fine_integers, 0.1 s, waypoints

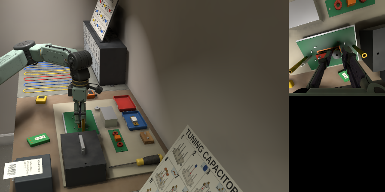R 609 6 94, 0 0 -100, -25 -97 0, 31. Base. Camera 474 -1078 750, 31 84 -45, 95 -31 7
60915,584,9395,-31143,4018,30,3093,0,0,0

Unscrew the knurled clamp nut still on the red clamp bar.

60933,566,9400,-29205,11574,8,1498,26,-1,2
